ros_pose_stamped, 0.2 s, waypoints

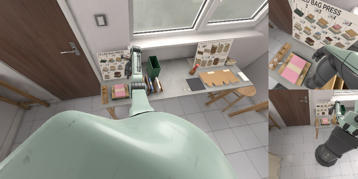R 533 425 909, -59 -21 -78, 55 60 -58, 82, tips 19 8 149, 31 110 150, 8 108 150, -14 48 80. Base. Head 34 60. Camera 85 38 1661, 42 28 -86, 56 -83 0
pose: {position: {x: 0.5331, y: 0.4251, z: 0.9094}, orientation: {x: -0.381, y: -0.862, z: 0.231, w: 0.242}}
gripper: {position: 0.0822}
thumb: {thumb_x: 0.0191, thumb_y: 0.0076, thumb_z: 0.1487}
index: {index_x: 0.0306, index_y: 0.1095, index_z: 0.1497}
middle: {middle_x: 0.0079, middle_y: 0.1082, middle_z: 0.1495}
ring: {ring_x: -0.0138, ring_y: 0.0479, ring_z: 0.0804}
base: {forward: 0.0000, left: 0.0000, turn_left: 0.000}
head: {pan: 0.600, tilt: 1.042}

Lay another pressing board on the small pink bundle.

pose: {position: {x: 0.5374, y: 0.4079, z: 0.9176}, orientation: {x: -0.276, y: -0.907, z: 0.222, w: 0.227}}
gripper: {position: 0.0636}
thumb: {thumb_x: 0.0192, thumb_y: 0.0181, thumb_z: 0.1487}
index: {index_x: 0.0307, index_y: 0.0988, index_z: 0.1497}
middle: {middle_x: 0.0079, middle_y: 0.0982, middle_z: 0.1496}
ring: {ring_x: -0.0137, ring_y: 0.0476, ring_z: 0.0806}
